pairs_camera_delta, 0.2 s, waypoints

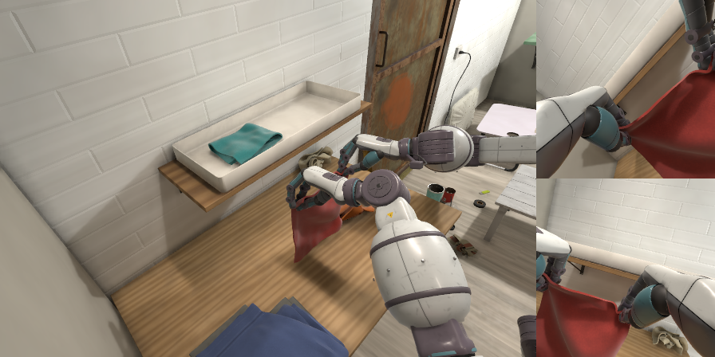R 235 -29 914, -53 60 60, -63 -75 20, 0, tips 21 50 154, 30 63 155, 7 63 154. L 84 64 814, -47 57 67, 63 75 -19, 0, tips 19 -48 154, 31 -61 154, 4 -62 154. Base. Camera 844, -11 -78 -61

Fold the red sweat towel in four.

R: position x=-1 y=+0 z=+0 rotation rx=-0.2 ry=+0.2 rz=-0.1 thumb thumb_x=+4 thumb_y=+36 thumb_z=-17 index index_x=-2 index_y=-24 index_z=-12 middle middle_x=+0 middle_y=-11 middle_z=-6 | L: position x=-1 y=+1 z=+0 rotation rx=-0.1 ry=+0.0 rz=+0.0 thumb thumb_x=+7 thumb_y=-37 thumb_z=-17 index index_x=-3 index_y=+23 index_z=-11 middle middle_x=+2 middle_y=+11 middle_z=-6 | base forward=+0 left=+0 turn_left=+0.0
